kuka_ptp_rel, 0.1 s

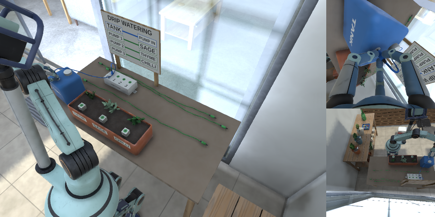R joints -79 46 65 -53 81 108, 270 564 975, 63 -22 -75, 73 -16 66, 11, tips 0 -14 146, 11 5 144, -13 5 145. Torso joints 192. Base. Camera -181 -505 1855, 53 35 -77, 55 -83 0

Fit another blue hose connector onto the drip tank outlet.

PTP_REL {A1 -0.01, A2 -0.05, A3 0.02, A4 0.00, A5 0.02, A6 -0.01}
GRIP(13.8)
SET_thumb({thumb_x 0.0, thumb_y -2.6, thumb_z -1.4})
SET_index({index_x 1.2, index_y 0.6, index_z 0.0})
SET_middle({middle_x -1.4, middle_y 0.5, middle_z 0.1})
